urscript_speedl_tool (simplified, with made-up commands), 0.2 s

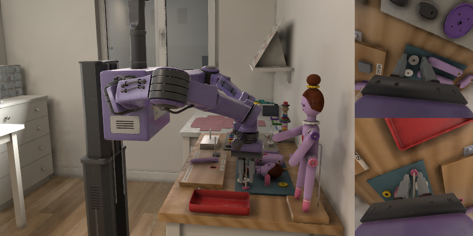R 216 392 1014, 0 100 1, -93 0 36, 21. L 282 410 1389, 0 100 0, 100 0 -2, 37. Base. Camera 438, 0 19 98, 100 2 0

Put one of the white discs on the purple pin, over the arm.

right: speedl(in_tool([0.000, 0.000, 0.000, 0.00, 0.00, 0.00]), a=5)
right: rq_move(253)
left: speedl(in_tool([0.000, 0.000, 0.000, 0.00, 0.00, 0.00]), a=5)
left: rq_move(154)
set_base([0.000, 0.000, 0.00])
